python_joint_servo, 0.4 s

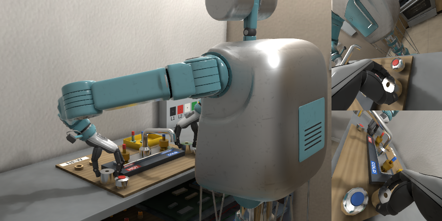R joints 71 59 -95 122 47 -42 31, 407 -163 42, 0 0 -100, 70 72 0, 42, tips 15 17 125, 25 74 126, 7 74 126. L joints 81 48 -99 81 122 -76 -106, 418 244 42, 0 -1 -100, 63 78 -1, 42, tips 15 -17 125, 24 -74 126, 6 -74 126. Torso joints 355. Base. Camera -545 1053 546, 64 -73 -23, -75 -66 0
right.servo_j([1.240, 1.023, -1.656, 2.125, 0.812, -0.734, 0.546])
right.gripper.move(0.042)
right.move_thumb(0.015, 0.017, 0.125)
right.move_index(0.025, 0.074, 0.126)
right.move_middle(0.007, 0.074, 0.126)
left.servo_j([1.419, 0.834, -1.729, 1.420, 2.128, -1.324, -1.844])
left.gripper.move(0.042)
left.move_thumb(0.015, -0.017, 0.125)
left.move_index(0.024, -0.074, 0.126)
left.move_middle(0.006, -0.074, 0.126)
torso.move(0.355)
base.move(0.000, 0.000, 0.000)

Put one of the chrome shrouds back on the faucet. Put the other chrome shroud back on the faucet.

right.servo_j([1.251, 1.028, -1.651, 2.138, 0.826, -0.749, 0.545])
right.gripper.move(0.027)
right.move_thumb(0.017, 0.032, 0.122)
right.move_index(0.023, 0.069, 0.125)
right.move_middle(0.006, 0.070, 0.124)
left.servo_j([1.428, 0.841, -1.724, 1.433, 2.126, -1.332, -1.833])
left.gripper.move(0.027)
left.move_thumb(0.016, -0.033, 0.122)
left.move_index(0.023, -0.070, 0.124)
left.move_middle(0.006, -0.071, 0.124)
